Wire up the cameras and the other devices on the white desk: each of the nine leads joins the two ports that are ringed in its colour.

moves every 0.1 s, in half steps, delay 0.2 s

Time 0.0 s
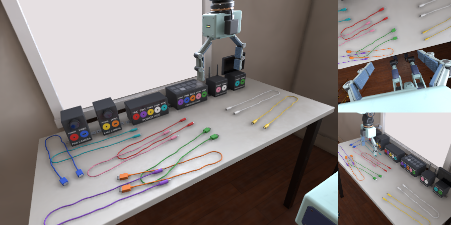C529 R536553406500600499589501546138e577452336

hold
B504501500
B514504500
B527507500
B540510500
B550512500
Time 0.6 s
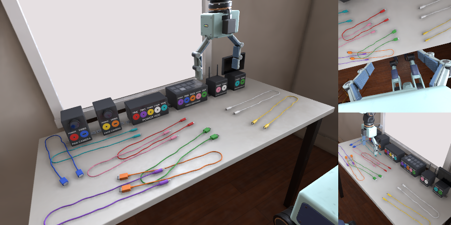C529 R534553409499600500589501546138e576452338

B555514500
B557515500
B558515501
B553514501
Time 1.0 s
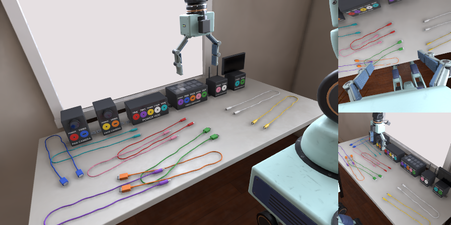C529 R519553427500600500589501546138e562452353

B544511500
B534509500
B521505500
B508502500
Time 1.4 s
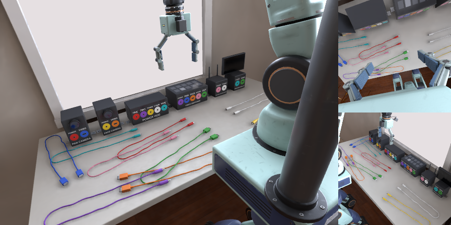C529 R503554444500600499589500546138e546452372

hold
hold
hold
hold
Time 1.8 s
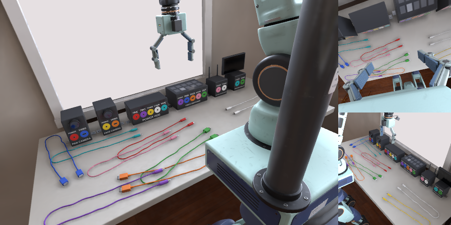C529 R501553446500600499589501546138e542452376

hold
R492510499500508500460
R478522499502518501460
R460542498502534501460
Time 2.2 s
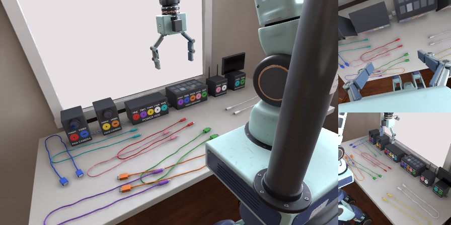C529 R501554446500600500589501545138e542452376

R445560496502550501460
R433572495504562502460
R428574495504566500460
R427576493504566500460
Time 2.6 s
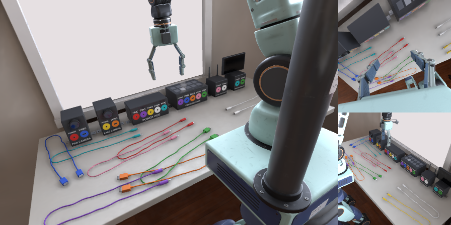C529 R491564446500600501599500516098e536454379

R424580494506568501460
R424580494506570501465
R426580495504570500500
R428578495504568500500
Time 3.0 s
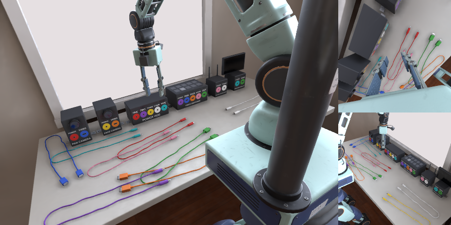C529 R475582445502600504594499465040e521462384

R428576495504566500500
R431572494504562500500
R440564498503554499500
R454554500502542501500
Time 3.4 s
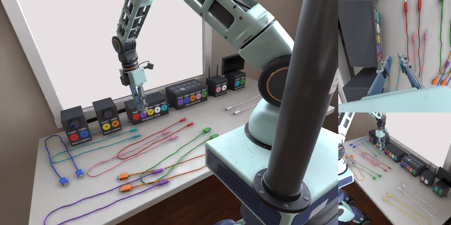C529 R459599444506600504564499423026e502476386

R467546501502530501500
R483530499502516501500
R494518499
R500510500
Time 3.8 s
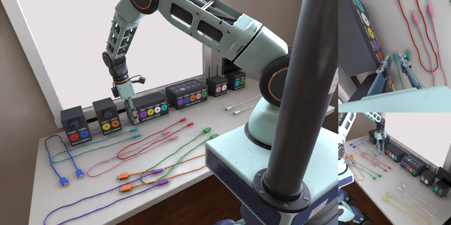C529 R449610444509600503540499408026e491490387

hold
R500502500
hold
hold
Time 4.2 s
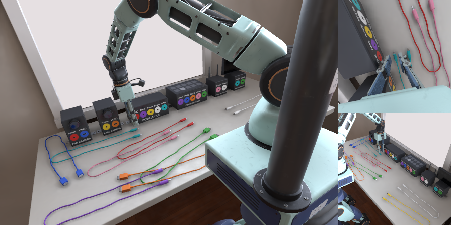C529 R449612444508600503539500408026e490491387

R494510498500502500500
R487522494
R485534494
R487538494
R493534497
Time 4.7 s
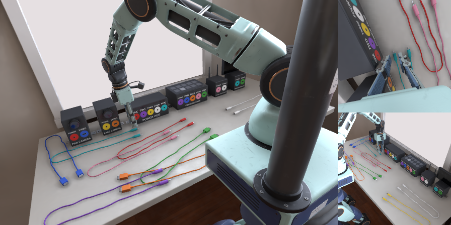C529 R447616443508600503538500408026e489493387

R496522498
R500510500
R500506500
hold
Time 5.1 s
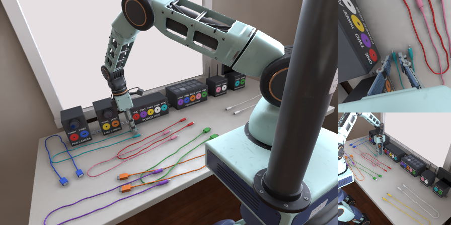C529 R446621442508600503538500408026e486498388

R500506500500500500490
R500506500500500500490
R499506502502500501490
R501506503502500501483
hold
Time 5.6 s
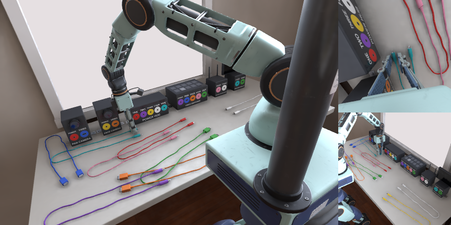C529 R446622442508600503538500408017e487498388

R501504503
hold
hold
hold
